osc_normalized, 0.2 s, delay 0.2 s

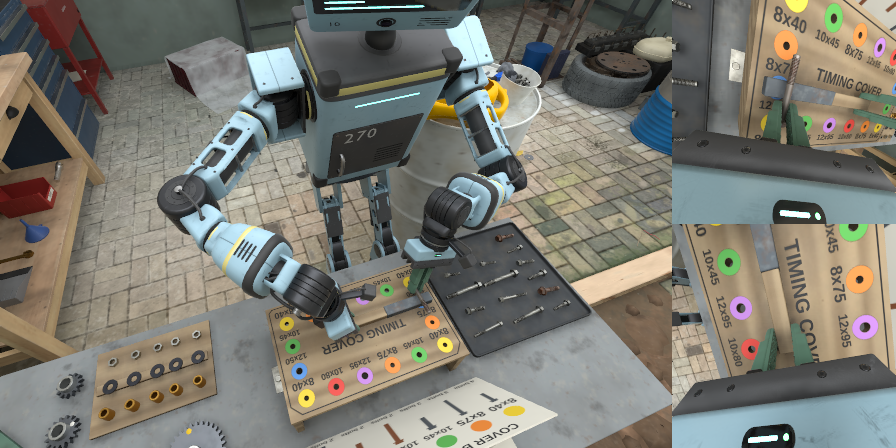R 526 -238 135, 1 38 -92, 100 -1 1, 21. L 499 -67 143, 27 -34 -90, -2 -94 35, 9. Base. Camera 806 -358 838, -61 20 -77, 34 94 -2

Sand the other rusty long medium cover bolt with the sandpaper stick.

[0.000, 0.000, 0.000, 0.000, 0.000, 0.000, 0.99, 0.000, -0.008, 0.000, 0.000, 0.000, 0.000, 1.00, 0.000, 0.000, 0.000]
